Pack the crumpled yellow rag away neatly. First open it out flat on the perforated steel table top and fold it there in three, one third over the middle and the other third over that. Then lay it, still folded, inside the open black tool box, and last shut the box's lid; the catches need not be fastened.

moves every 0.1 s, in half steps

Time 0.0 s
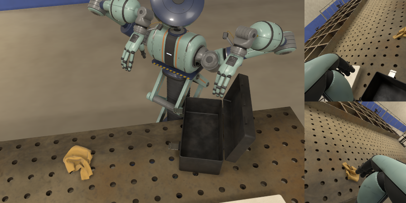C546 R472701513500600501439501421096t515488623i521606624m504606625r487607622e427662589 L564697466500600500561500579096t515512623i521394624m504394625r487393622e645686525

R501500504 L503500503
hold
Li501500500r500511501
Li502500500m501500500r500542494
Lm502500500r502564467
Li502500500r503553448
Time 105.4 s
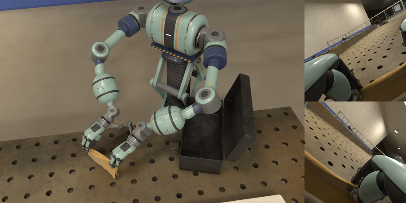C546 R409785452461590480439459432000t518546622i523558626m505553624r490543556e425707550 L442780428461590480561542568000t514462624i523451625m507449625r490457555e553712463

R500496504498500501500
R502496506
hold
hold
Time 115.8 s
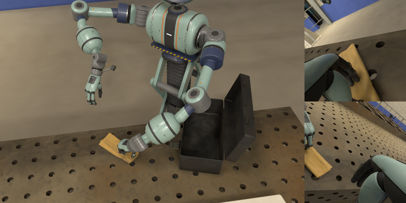C546 R415762515500600500457500410043t515518624i524576625m506575626r490540566e395680609 L456799455499600500578501438038t515479624i524427625m506427625r490460566e542715467

Lt500496500i500504500m500505500
Li500506500
Li500506500m500505500
Lt500496500i500505500m500505500
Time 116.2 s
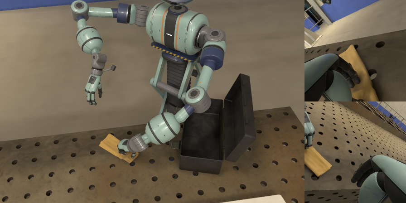C546 R415762515500600500457500410043t515518624i524576625m506575626r490540566e395680609 L456799455499600501578501438032t515478624i524431626m506432625r490460566e542715467

Lt500496500i500506500m500505500
Lt500496500i500506500m500505500
Lt500496500i500506500m500505500
Lt500495500i500506500m500505500
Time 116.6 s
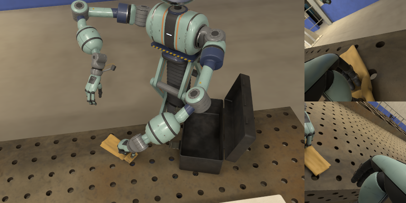C546 R415762515500600500457500410043t515518624i524576625m506575626r490540566e395680609 L456799455499600501578501438022t514476624i524439626m506438625r490460566e542715467

Li500506500m500505500
Lt501495500i500506500m500505500
Lt501495500i500506500m500505500
Lt501495500i500506500m500505500
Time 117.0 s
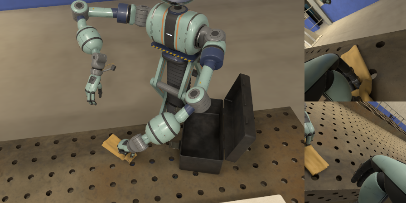C546 R415762515500600500457500410043t515518624i524576625m506575626r490540566e395680609 L456799455499600501578501438012t514472624i524446626m506444625r490460566e542715467

Lt501495500i500506499m500505500
Lt501495500i500506499m500505500
Lt501495500m500505500
Lt501499500i500501500m500503500
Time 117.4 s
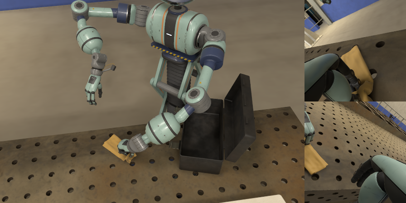C546 R415762515500600500457500410043t515518624i524576625m506575626r490540566e395680609 L456799455499600500578501438003t514468625i524452625m506450625r490460566e542715467

Lt502487496i498505498m499505497r500500499
Lt503475491i496511495m499510494r500500497
Lt504467486i494515493m498514491
L505506507r500500497
